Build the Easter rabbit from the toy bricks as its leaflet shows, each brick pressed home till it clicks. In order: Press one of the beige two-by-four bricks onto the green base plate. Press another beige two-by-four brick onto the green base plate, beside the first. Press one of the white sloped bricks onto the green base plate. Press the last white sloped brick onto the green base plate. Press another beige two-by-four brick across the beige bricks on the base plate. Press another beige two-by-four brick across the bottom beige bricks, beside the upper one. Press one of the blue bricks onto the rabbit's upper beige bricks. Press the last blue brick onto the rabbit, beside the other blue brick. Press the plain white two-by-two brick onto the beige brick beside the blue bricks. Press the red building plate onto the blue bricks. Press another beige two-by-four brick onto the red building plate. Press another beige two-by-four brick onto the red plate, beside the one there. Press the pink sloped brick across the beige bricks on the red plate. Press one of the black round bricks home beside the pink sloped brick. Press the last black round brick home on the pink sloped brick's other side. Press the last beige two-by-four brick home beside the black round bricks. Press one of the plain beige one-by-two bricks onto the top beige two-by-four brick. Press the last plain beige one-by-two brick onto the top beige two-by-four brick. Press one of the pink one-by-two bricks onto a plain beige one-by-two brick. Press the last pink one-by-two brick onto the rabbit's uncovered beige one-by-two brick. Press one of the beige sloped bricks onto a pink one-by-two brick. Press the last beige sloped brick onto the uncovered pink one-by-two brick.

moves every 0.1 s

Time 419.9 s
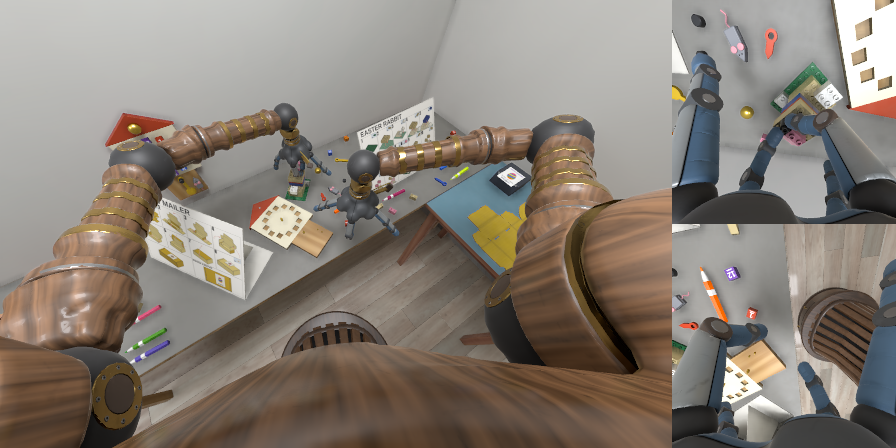C561 R517675347500600500468500405071t500455679i646500658m500545679r354500657e619584345 L461687420504599512486512402010t500515678i623500675m500486678r384500677e398590330

hold
hold
hold
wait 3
L500502498
hold
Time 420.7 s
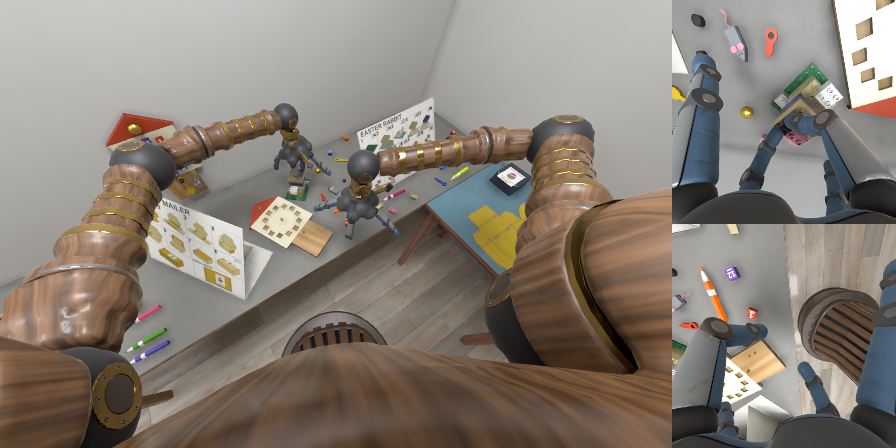C561 R517675347500600500468500405071t500455679i646500658m500545679r354500657e619584346 L461687420504599512486512402010t500515678i623500675m500485678r384500677e398591330

L499503498
hold
hold
hold
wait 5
Lt500491494i507500496m499517490r499500500
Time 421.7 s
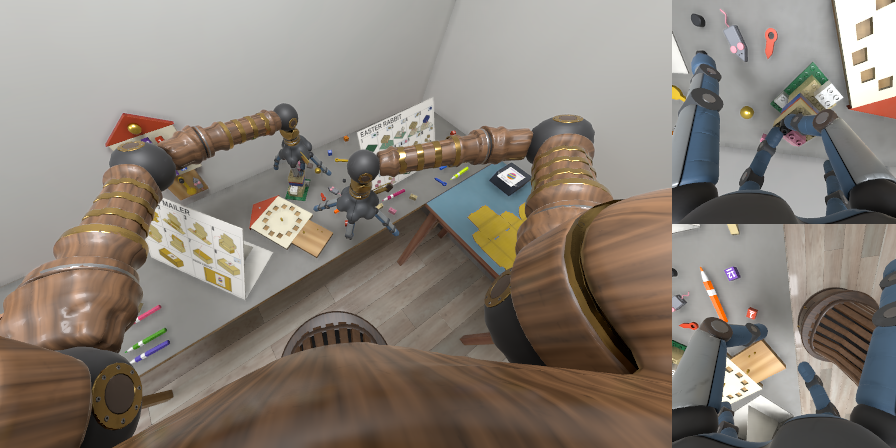C561 R517675347500600500468500405071t500455679i646500658m500545679r354500657e619584346 L461687420504599512486512402010t500515677i623500675m500485679r384500677e398591330

Lt500489493m499520488
hold
Lt500489494i503500498r501500500
L500503498
hold
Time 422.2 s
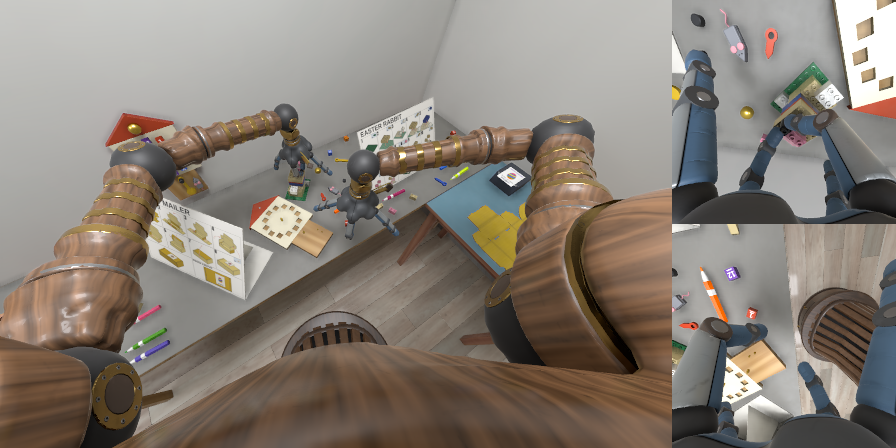C561 R517675347500600500468500405071t500455679i646500658m500545679r354500657e619584346 L461687420504599512486513402009t500514677i627500672m500485678r384500677e398591330

L499503498
L499504499
hold
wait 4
L499501498
L499499498t500492496i502500499m500515492
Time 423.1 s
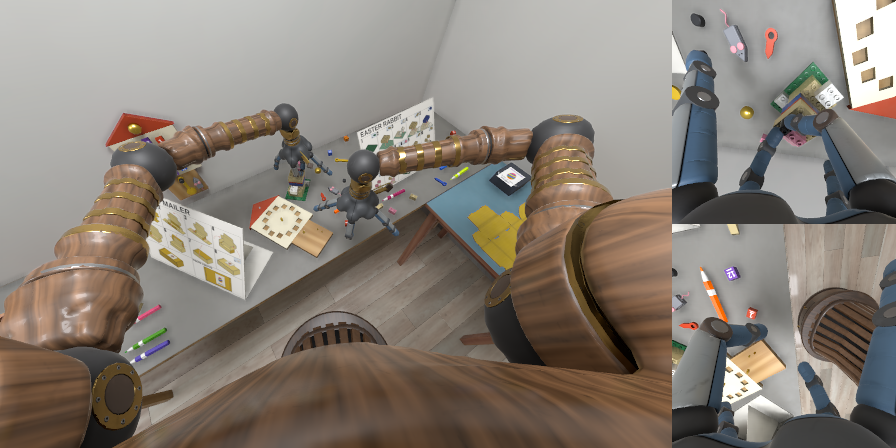C561 R517675348500600500468500405071t500455679i646500658m500545679r354500657e619584346 L461687420504599512486512402009t500514677i627500673m500485678r384500677e398591330

Lt500497498i501500500m500505497
Lt500500499m500499500
Lt500501500i499500501m500499500
Lt500502500m500499500
Lt500502500m500498500
Lt500503500m500497500
Lt500503500m500497499
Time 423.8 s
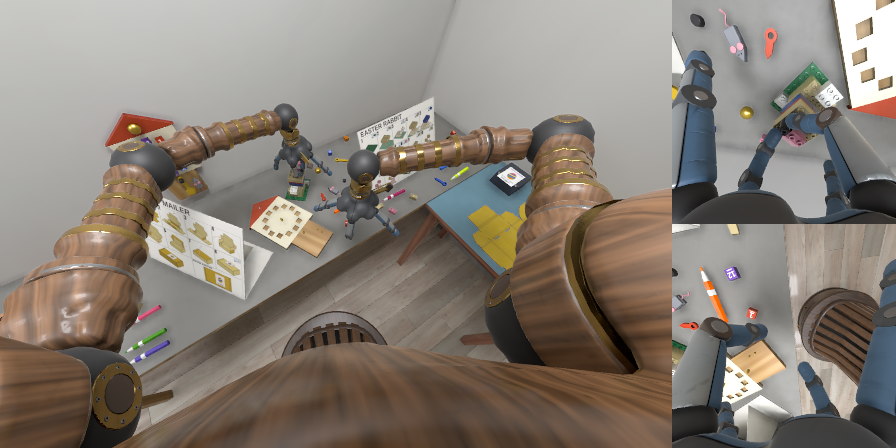C561 R517675347500600500468500405071t500455679i646500658m500545679r354500657e619584345 L461687420504599512486512402016t500517677i626500673m500482679r384500677e398591329

Lt500503500m500499499
Lt500503501
L500498499
L500492499
L499485498i502500499m500499500r498500499e500490503
L494480493t500500501i510500493m500498501r485500492
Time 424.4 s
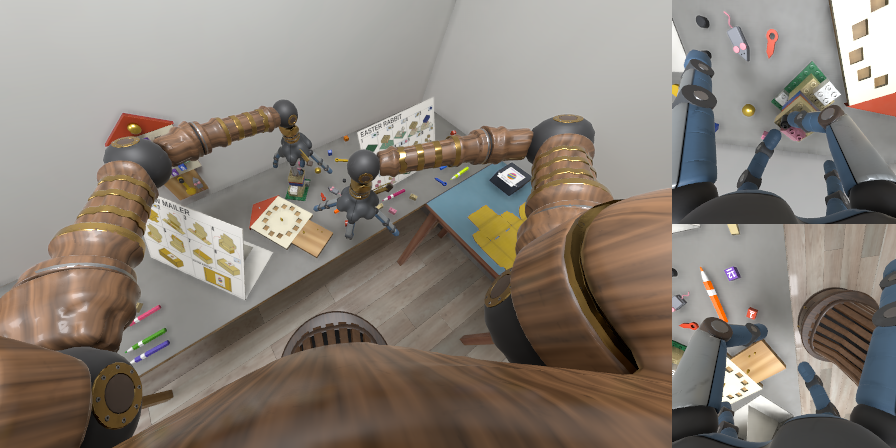C561 R517675347500600500468500405071t500455679i646500658m500545679r354500657e619584345 L461683419504599512486512402021t500521677i628500672m500480678r383500676e397588330

L488479485499500500500r483500491
L480485476498500501500t500500501i514500489r483500490
L473493468497500501500i511500492r485500489
L469499463496500500500t500501500i509500493m500499500r487500490e467498482
L468501461496500501500t500501500i505500495
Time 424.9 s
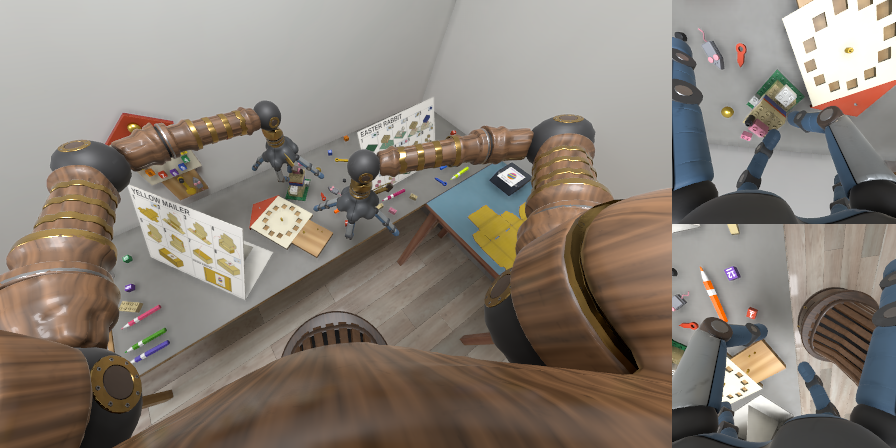C561 R517675347500600500468500405071t500455679i646500658m500545679r354500657e619584345 L448678403502600508486509401023t500521678i642500661m500479679r357500660e381584322

L470503463496500501500i505500496r495500496
L473505466496500501500
L476507470496500501500e481503484
L479510474496500501500e486501488
L486514482
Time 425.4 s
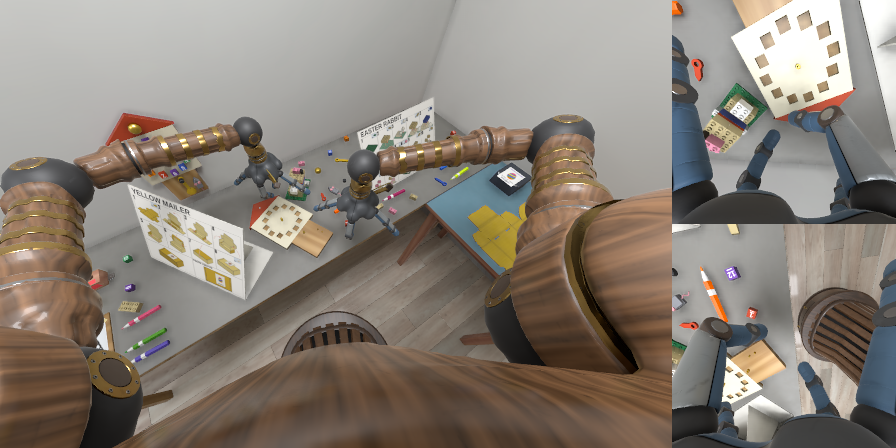C561 R517675347500600500468500405071t500455679i646500658m500545679r354500657e619584346 L436681388501600503485503401024t500522679i646500658m500478679r354500658e367584311

L492517490497500500500
L496517495
L499515498
L500508499
hold
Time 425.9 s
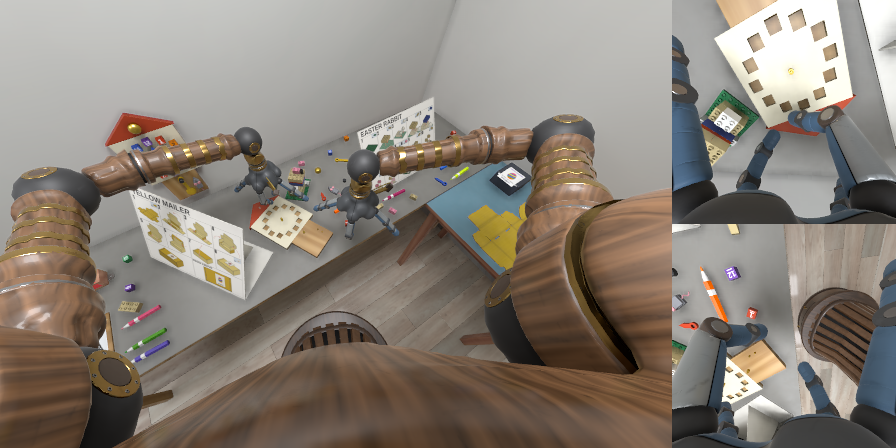C561 R517675347500600500468500405071t500455679i646500658m500545679r354500657e619584345 L433689385501600500485500401024t500522679i646500658m500478679r354500658e366589309

hold
hold
hold
L501500499
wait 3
B501497502
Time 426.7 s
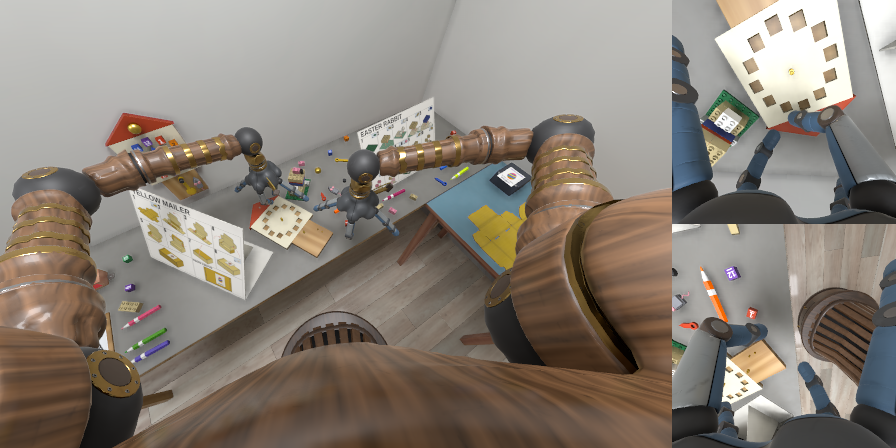C561 R517675347500600500468500405071t500455679i646500658m500545679r354500657e619584346 L434689385501600500485500401024t500522679i646500658m500478679r354500658e367589310

B502489508
B504478517
B507467525
L504499500500500501500 B510458532
B511450538
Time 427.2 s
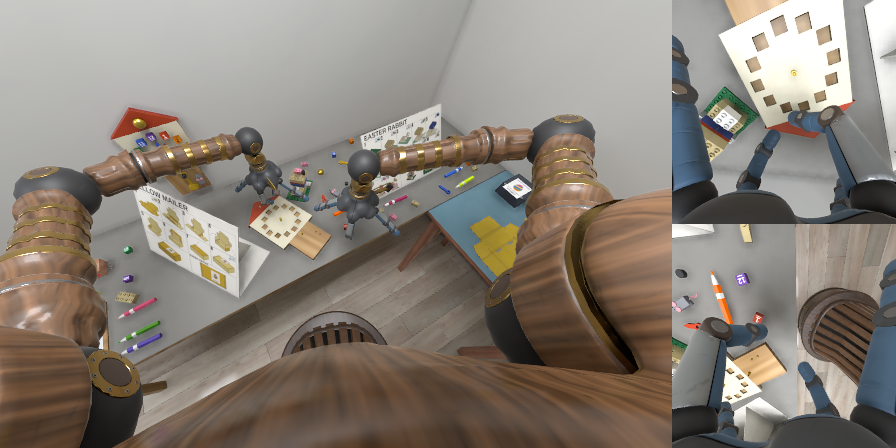C561 R518675348500600500468500405071t500455679i646500658m500545679r354500657e620584346 L434689386501600500485500401024t500522679i646500658m500478679r354500658e368589311

B513445542
B514442545
B514441546
B514442546
B513445543
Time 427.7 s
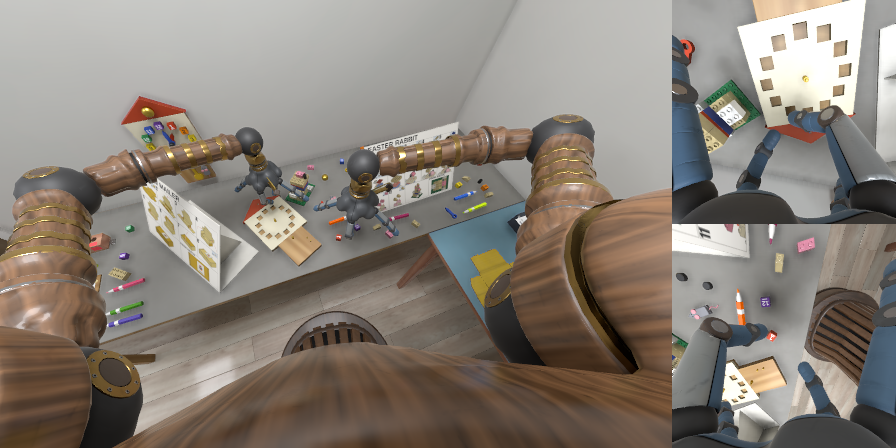C561 R517675348500600500468500405071t500455679i646500658m500545679r354500657e619584346 L433689385500600500485500401024t500522679i646500658m500478679r354500658e366589310

L499499499 B511451539
B509458533
B508466526
B505477518
B502488510
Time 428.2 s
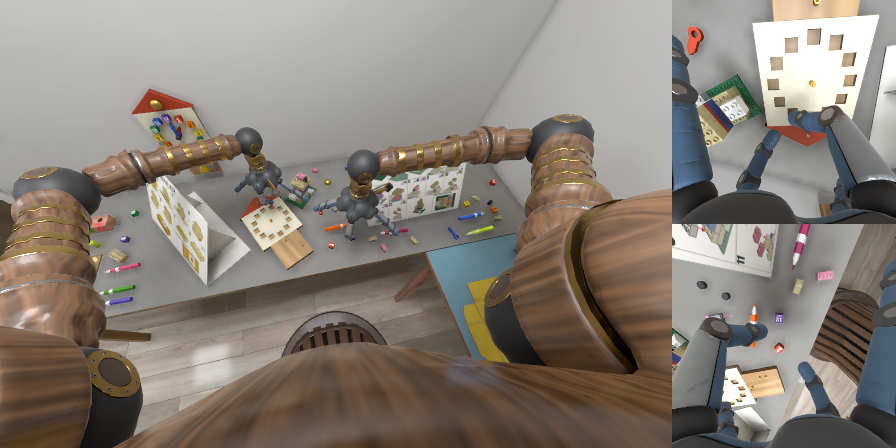C561 R516675347500600500468500405071t500455679i646500658m500545679r354500657e618584346 L433689385500600500485500401024t500522679i646500658m500478679r354500658e366589309

hold
hold
hold
hold
hold
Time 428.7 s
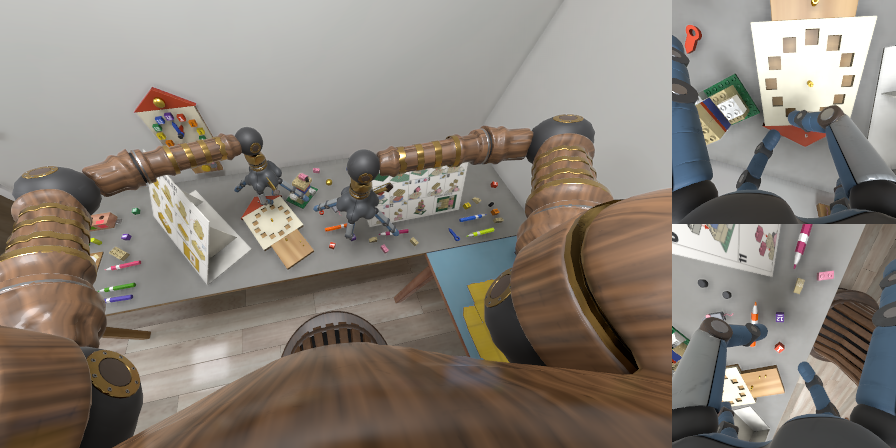C561 R517675348500600500468500405071t500455679i646500658m500545679r354500657e620584346 L434689385500600500485500401024t500522679i646500658m500478679r354500658e367589310

hold
hold
hold
hold
R510499500t500505500m500495500 L491499497
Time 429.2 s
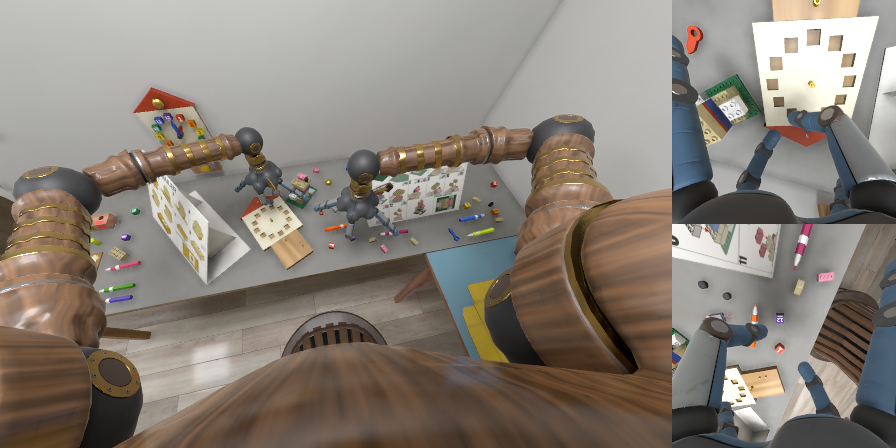C561 R517675347500600500468500405071t500455679i646500658m500545679r354500657e619584346 L434689385500600500485500401024t500522679i646500658m500478679r354500658e367589310

R522499502500501500500t500511500m500489500 L482499496
R531499503500502500500t500512500m500488500 L474499494
R538498504500504500500t500512500m500488500 L469499493e486497487
R545498506500507500500t500512500m500488500 L465499493e485496486
R550498506500509500500t500504499m500494498r501500501 L464498493e485497485
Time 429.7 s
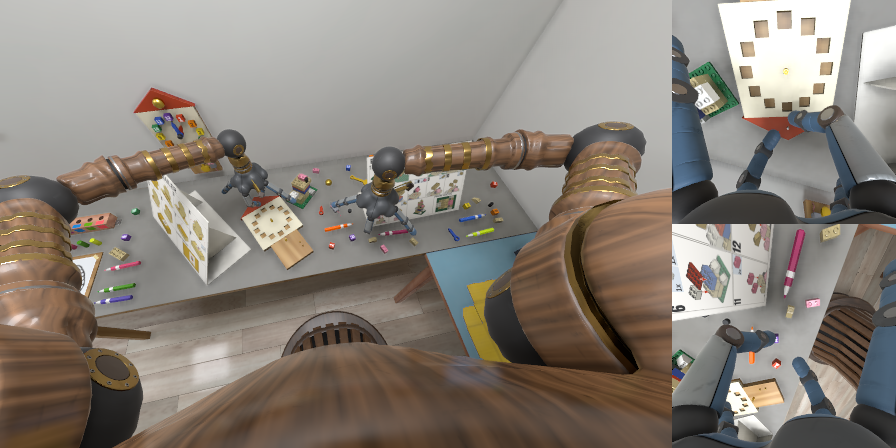C561 R535675350499600500462500408039t500472679i646500658m500530679r354500657e636580334 L419689382500600500485500401024t500522679i646500658m500478679r354500658e359588302

R553498506500511500500t500513494i495500504m500481491r503500503 L467499493e487498486
R554498507500511500500t500502500i501500500m500496500r500501500 L470499494
R554498506500512499500t500508497i498500502m500489496r501500501 L474499495
R554498505500512499500t500514492i494500505m500480488r504500503 L477499495
R554497505500512499500t500499500i501500499m500500501r499500499e523488462 L482499496
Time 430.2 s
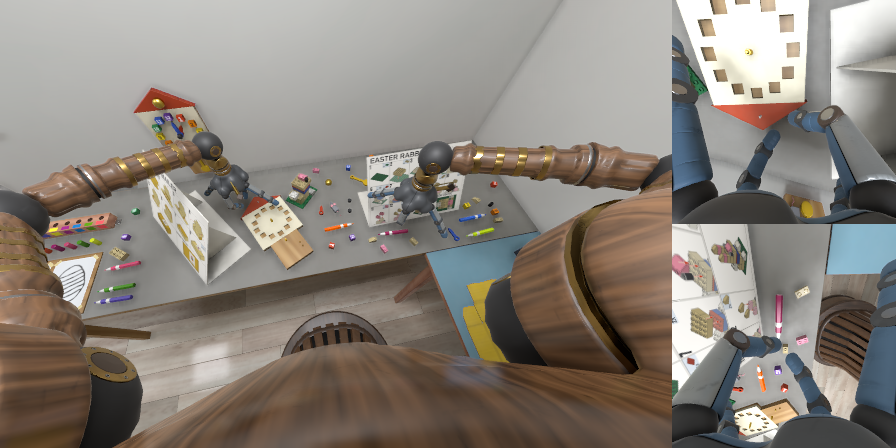C561 R565674355499600500443500418007t500485673i642500661m500512672r356500660e655574310 L403689379501600500485500401024t500522679i646500658m500478679r354500658e351587293

R554497504500511499500t500502500i498500502m500496499r501500501e521487462 L486500496
R554496503500511500500t500489507i505500496m500516509r496500497e518487462 L492499498
R553496501500512500500 L497499499
R554496500500512499500
R554495500500512499500
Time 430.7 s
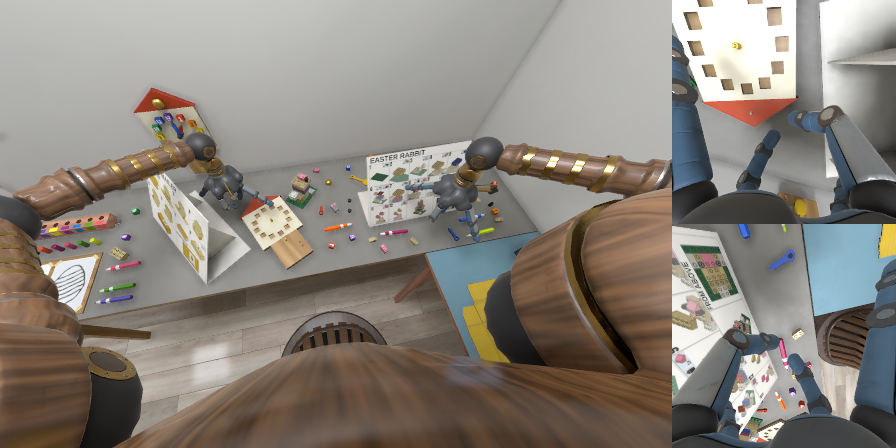C561 R595672357499600500426500433025t500477679i645500658m500522678r356500659e666568287 L399689379500600500485500401024t500522679i646500658m500478679r354500658e350586292

R554495500500512499500r498500498
R553495500500511499500e506492474
R553495501500511500500e504492478
R553496504500512500500e503495482
R552499511501512499500e501500492
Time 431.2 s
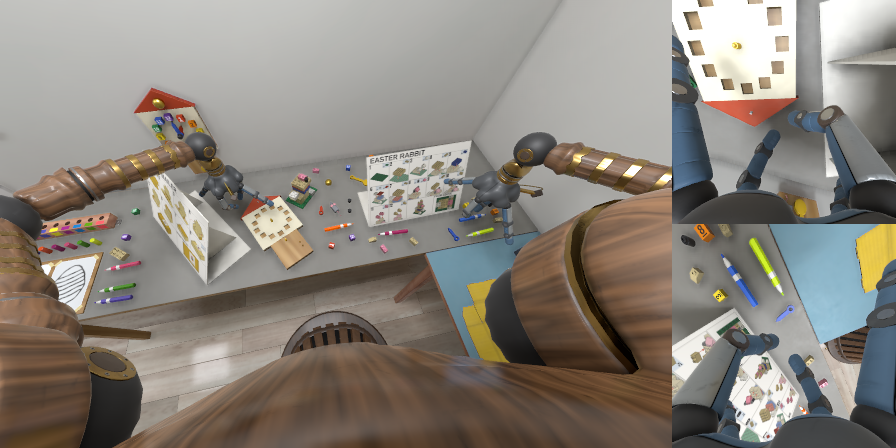C561 R626670359499600500412499452027t500477679i645500658m500523678r356500659e670564271 L399689379500600500485500401024t500522679i646500658m500478679r354500658e350587292

R550502518501511499500e500505500
R546504524500511499500r497500497e498508512
R544506528500512499500e497509519
R541508532500512499500e495512525 Le502498504
R539509534501512499500e493515530
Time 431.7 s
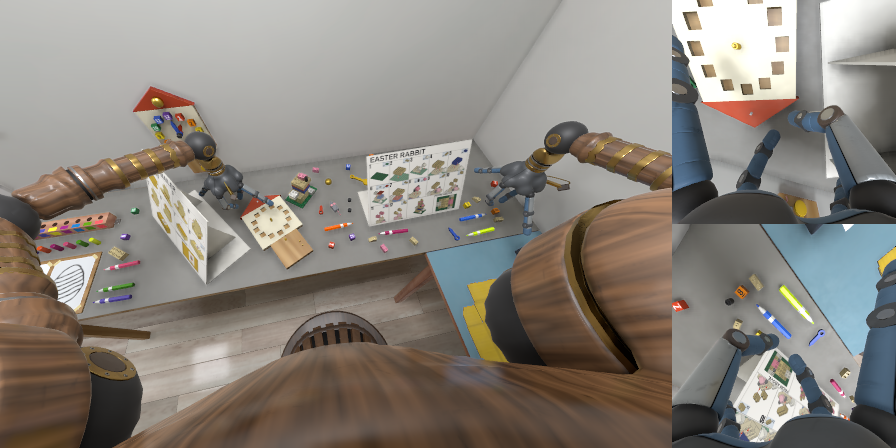C561 R652673374499600499404499473027t500477679i645500658m500523678r356500660e668568277 L399689379500600500486500401024t500522679i646500658m500478679r354500658e350586292

R538510534501511499500e491514532 Le502500502
R536514533501511498500e490516534
R532516532501510498500e488518535 L499500498500500500500
R528518528501509498500e486519534
R521524520501506499500e486521529
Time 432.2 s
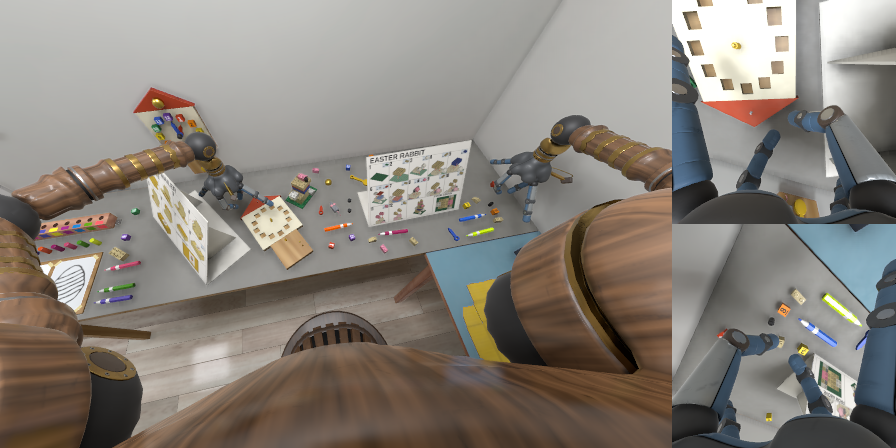C561 R670681391499600500400499491027t500477679i645500658m500523678r356500660e662577294 L399689379500600500485500401024t500522679i646500658m500478679r354500658e349586292

R513528512501504499500 L500500499
R505527506
R500524502501501498500
R498521499
R498516499
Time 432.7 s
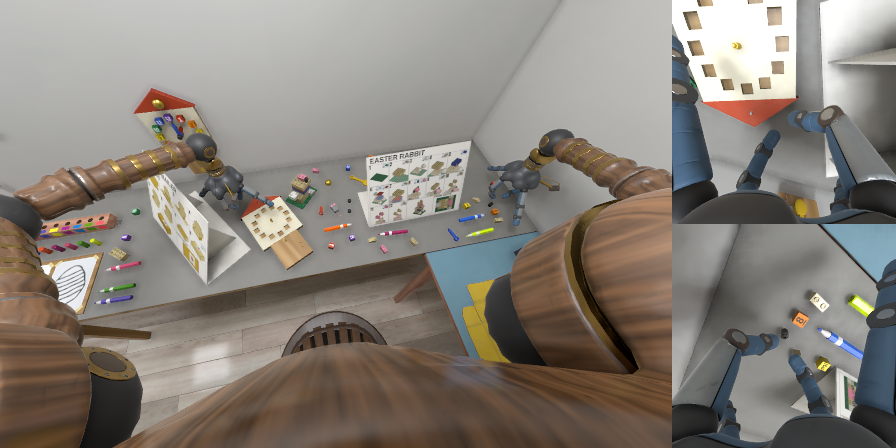C561 R675697396500600500400500497027t500477679i645500658m500523678r356500660e657588300 L399690379500600500485500401024t500522679i646500658m500478679r354500658e350586292

R498508499
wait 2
R499498498500500500500
hold
R499499499
hold
L498500498
